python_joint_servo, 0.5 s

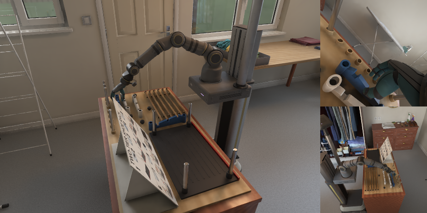R joints 14 58 15 68 -22 20 8, 676 -31 85, 0 -1 -100, 100 0 0, 31, tips 13 18 105, 20 61 105, 5 61 105. Torso joints 586. Base. Camera 761 1110 704, -25 -82 -51, -95 31 -2
arm.servo_j([0.240, 1.011, 0.262, 1.180, -0.376, 0.341, 0.143])
arm.gripper.move(0.031)
arm.move_thumb(0.013, 0.018, 0.105)
arm.move_index(0.020, 0.061, 0.105)
arm.move_middle(0.005, 0.061, 0.105)
torso.move(0.586)
base.move(0.000, 0.000, 0.000)

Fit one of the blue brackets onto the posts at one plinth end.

arm.servo_j([0.222, 1.086, 0.235, 1.154, -0.381, 0.286, 0.154])
arm.gripper.move(0.019)
arm.move_thumb(0.013, 0.024, 0.104)
arm.move_index(0.020, 0.057, 0.105)
arm.move_middle(0.005, 0.057, 0.105)
